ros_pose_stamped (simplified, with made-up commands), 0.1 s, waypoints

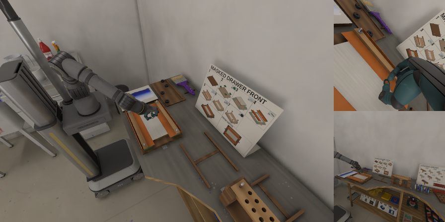R 382 -334 87, 1 0 -100, 100 9 1, 4, tips 15 27 90, 15 50 91, 6 38 53. Base. Camera 228 -887 703, 28 65 -71, 89 -45 -5
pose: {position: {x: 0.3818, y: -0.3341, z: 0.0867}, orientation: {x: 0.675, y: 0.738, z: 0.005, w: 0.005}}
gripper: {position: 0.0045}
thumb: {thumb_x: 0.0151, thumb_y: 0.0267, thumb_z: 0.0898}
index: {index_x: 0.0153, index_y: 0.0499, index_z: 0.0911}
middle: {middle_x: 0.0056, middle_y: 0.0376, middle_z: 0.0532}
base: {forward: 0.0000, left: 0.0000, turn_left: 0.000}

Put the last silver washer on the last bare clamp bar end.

pose: {position: {x: 0.3201, y: -0.4074, z: 0.0863}, orientation: {x: 0.686, y: 0.728, z: 0.004, w: 0.005}}
gripper: {position: 0.0004}
thumb: {thumb_x: 0.0154, thumb_y: 0.0296, thumb_z: 0.0884}
index: {index_x: 0.0159, index_y: 0.0467, index_z: 0.0896}
middle: {middle_x: 0.0056, middle_y: 0.0371, middle_z: 0.0538}
base: {forward: 0.0001, left: 0.0005, turn_left: 0.000}
